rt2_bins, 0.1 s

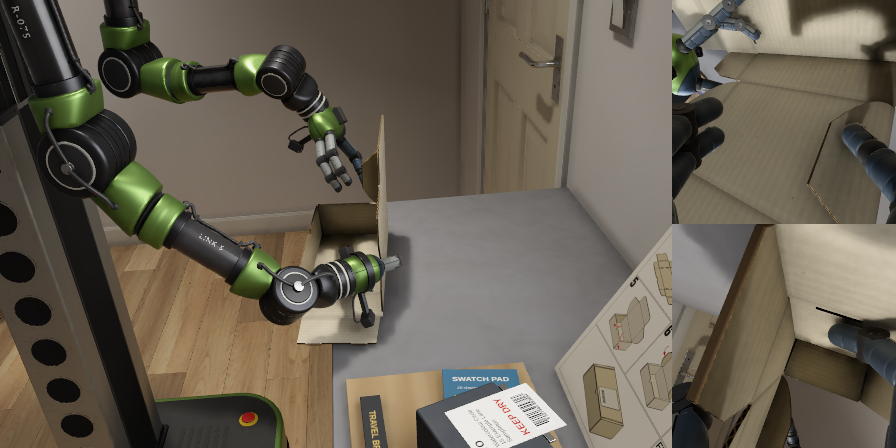R 492 -99 819, 34 81 -47, -90 14 -41, 66, tips 0 -20 147, 12 39 145, -12 89 140. L 462 32 937, 37 -54 -75, 43 82 -38, 84, tips 0 51 145, 12 -50 147, -12 -50 146. Base. Camera 454 -1041 1423, -3 88 -47, 100 -2 -9

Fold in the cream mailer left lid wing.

0 128 128 128 128 128 128 114 128 128 128 128 127 128 128 128 128 133 125 126 132 124 127 91 128 128 128 128 128 128 128 128 128 128 128 128
